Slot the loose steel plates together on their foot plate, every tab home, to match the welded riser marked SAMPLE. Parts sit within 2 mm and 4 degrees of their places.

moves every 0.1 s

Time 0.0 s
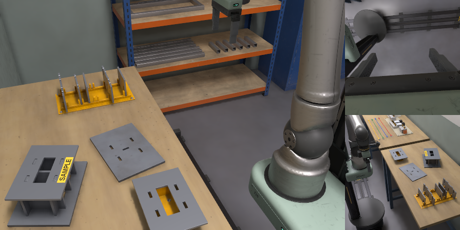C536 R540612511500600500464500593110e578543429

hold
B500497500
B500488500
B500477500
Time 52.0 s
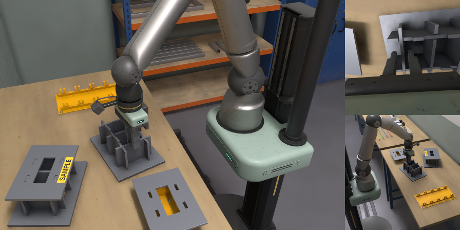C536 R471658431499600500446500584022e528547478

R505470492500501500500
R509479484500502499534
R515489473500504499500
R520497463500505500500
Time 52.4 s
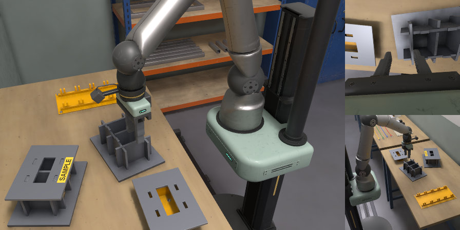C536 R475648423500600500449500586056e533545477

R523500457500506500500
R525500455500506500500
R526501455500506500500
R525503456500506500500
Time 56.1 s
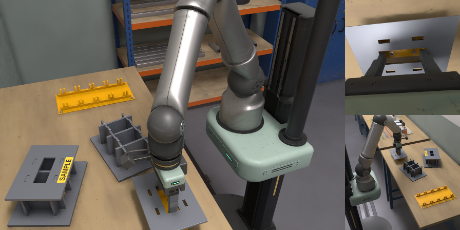C536 R496665386500600500464500593070e520554455

R495467509
R490468518500498500500
R485474527500497500500
R479484536500497500500
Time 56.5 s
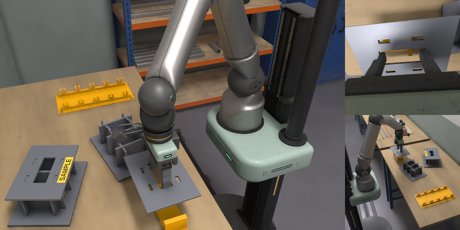C536 R490653396500600500461500592070e525550464

R476492542500496500500
R475496544500496500500
R475496544500496500500
R475497544500496500500
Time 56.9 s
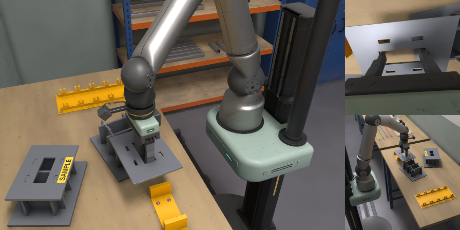C536 R479653415501600500454501589070e529547473

R475497545500496500500
R474497545501496501500
R475497543501496501500
R478498538500496500500
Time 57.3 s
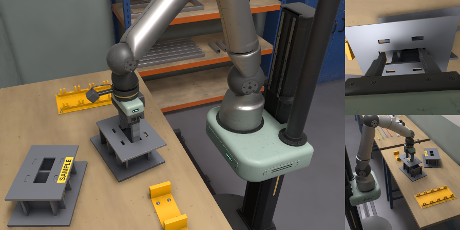C536 R468653435500600500448500586070e530546478

R482499532500497500500
R488501522
R493503512500499500500
R497501505
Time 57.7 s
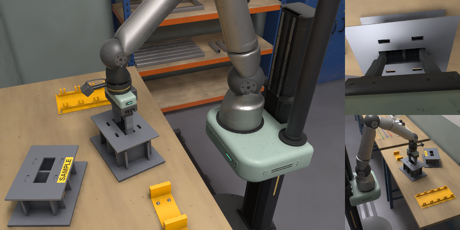C536 R463655443501600500446501584070e529546481

R499498502
hold
hold
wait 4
R500500500
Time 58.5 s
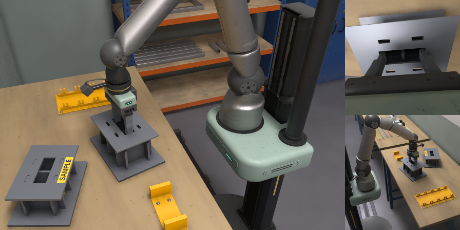C536 R463655443500600500446500584070e528546481

R500502500
R501503500
R501502500
R500502500
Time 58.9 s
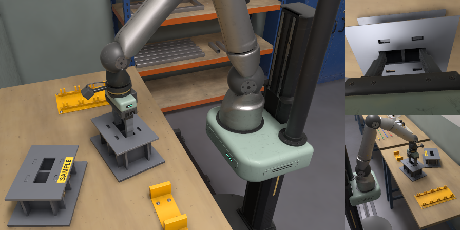C536 R463657443500600500446500584070e527547481

R500502500
R500502500
R500502500
R500501500500500500500
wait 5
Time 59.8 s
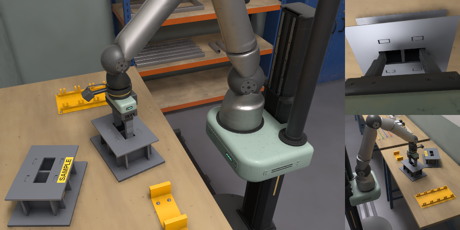C536 R463658443500600500446500584070e526547481

R500500500500500500489
hold
hold
hold
hold
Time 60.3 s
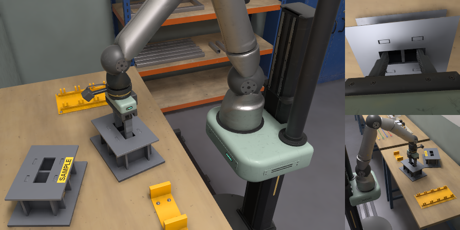C536 R463658443500600500446500584059e526547481

R500494500
R500486500
R500477500
R500470500
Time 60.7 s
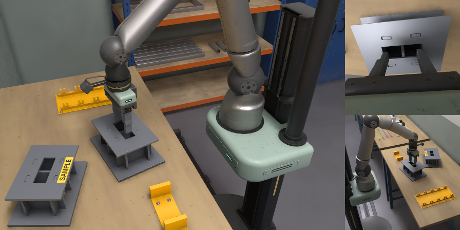C536 R463651443500600500446500584059e530546481

R500467500
R500468500
R500474500
R500481500
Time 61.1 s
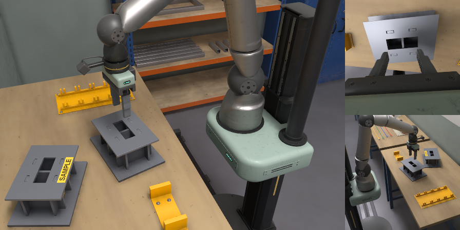C536 R463638443500600500446500584059e537544481

R500488500
R500493500
hold
hold
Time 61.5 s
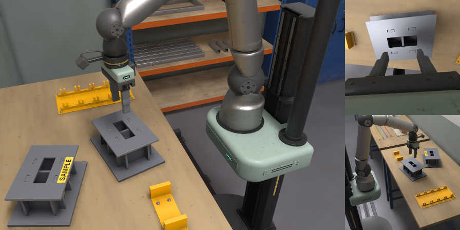C536 R463635443500600500446500584059e538544481

hold
hold
hold
hold
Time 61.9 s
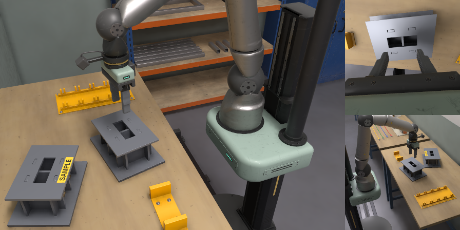C536 R463635443500600500446500584059e538544481

hold
hold
hold
hold
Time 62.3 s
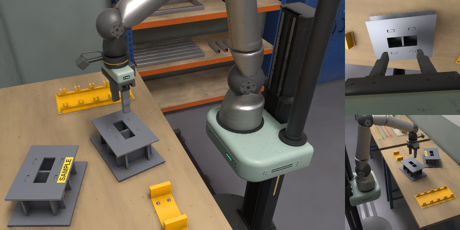C536 R463635443500600500446500584059e538544481

done
